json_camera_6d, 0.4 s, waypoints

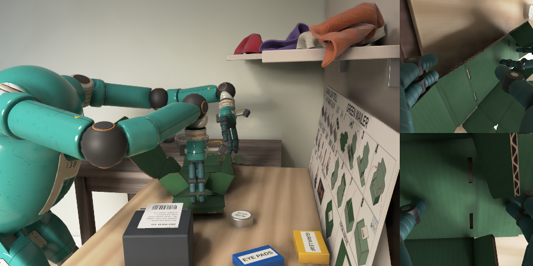R -4 159 988, 4 98 20, -2 20 -98, 100, tips 0 -59 146, 12 58 146, -12 58 147. L 102 38 1228, 1 84 -54, -35 -50 -79, 70, tips 0 44 145, 12 -42 147, -12 -43 147. Base. Camera 1192, -4 -98 -21
{"right": {"position": [-0.004, 0.159, 0.988], "rotation": [0.999, -0.041, -0.025, -0.016, 0.199, -0.980], "gripper": 0.100, "thumb": [0.000, -0.059, 0.146], "index": [0.012, 0.058, 0.146], "middle": [-0.012, 0.058, 0.147]}, "left": {"position": [0.102, 0.038, 1.228], "rotation": [0.937, -0.194, -0.291, -0.349, -0.505, -0.789], "gripper": 0.070, "thumb": [0.000, 0.044, 0.145], "index": [0.012, -0.042, 0.147], "middle": [-0.012, -0.043, 0.147]}, "base": [0.000, 0.000, 0.000]}

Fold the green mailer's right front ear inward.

{"right": {"position": [-0.003, 0.172, 0.989], "rotation": [0.999, -0.037, -0.031, -0.024, 0.181, -0.983], "gripper": 0.104, "thumb": [0.000, -0.062, 0.146], "index": [0.012, 0.058, 0.146], "middle": [-0.012, 0.061, 0.146]}, "left": {"position": [0.063, 0.055, 1.182], "rotation": [0.937, -0.195, -0.291, -0.350, -0.502, -0.791], "gripper": 0.070, "thumb": [0.000, 0.045, 0.146], "index": [0.012, -0.043, 0.147], "middle": [-0.012, -0.043, 0.147]}, "base": [0.000, 0.000, 0.000]}
